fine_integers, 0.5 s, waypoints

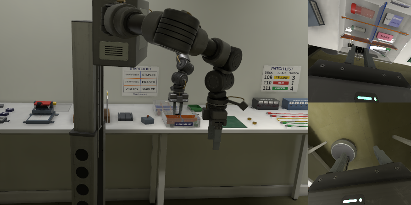R 441 -391 1033, 0 0 -100, 12 -99 0, 81. L 297 398 879, 0 0 -100, 97 24 0, 25. Base. Camera 334 -1395 1431, -9 96 -27, 99 11 4
44129,-39072,103295,-31349,-1892,-26,8096,29749,39766,87912,-19291,-24761,2,2474,0,0,0

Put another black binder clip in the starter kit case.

44130,-39044,103309,-31351,-1891,-27,8096,29787,39880,84349,-19345,-24818,51,1982,2,0,-6
